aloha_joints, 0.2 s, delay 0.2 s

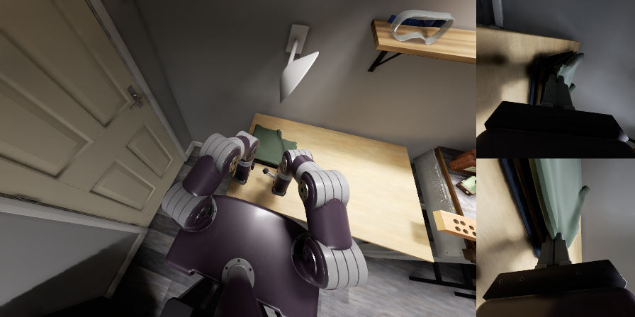R joints -24 71 44 72 21 -69 92, 514 -72 851, 89 3 -46, 46 2 89, 6. L joints -16 70 48 73 17 -74 -87, 509 128 852, 90 4 -44, 44 2 90, 4. Torso joints 851. Base. Head 20 60. Camera 6 23 1710, 46 17 -87, 35 -94 0
[-0.271, 1.218, 0.839, 1.273, 0.290, -1.294, -1.510, 0.04, -0.411, 1.235, 0.774, 1.263, 0.360, -1.212, 1.613, 0.07, 0.851, 0.000, 0.000, 0.000, 0.352, 1.051]

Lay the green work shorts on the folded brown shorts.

[-0.275, 1.234, 0.840, 1.264, 0.298, -1.291, -1.509, 0.00, -0.413, 1.245, 0.778, 1.258, 0.361, -1.219, 1.616, 0.06, 0.851, 0.000, 0.000, 0.000, 0.352, 1.051]
